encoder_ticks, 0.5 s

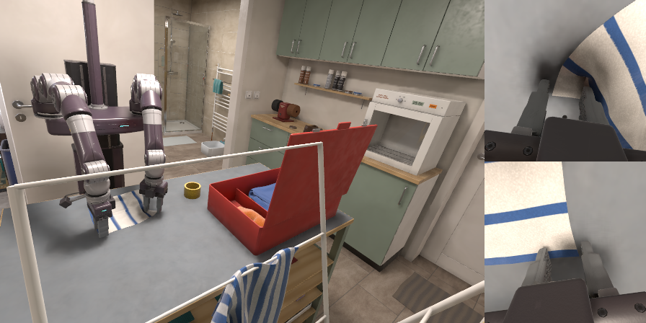R joints -7 77 5 57 0 43 -88, 573 -122 860, -3 0 -100, 99 10 -3, 40. L joints -13 69 11 68 3 34 -31, 528 73 858, -3 -2 -100, -66 -75 4, 40. Torso joints 819. Base. Camera 1373 -227 1462, -70 61 -38, 61 78 13
1963,2925,2102,2695,2048,2535,1042,40,1898,2834,2168,2821,2084,2432,1695,40,819,0,0,2048

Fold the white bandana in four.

1964,2932,2105,2692,2048,2529,1041,31,1896,2843,2170,2815,2084,2427,1696,32,819,0,0,2048
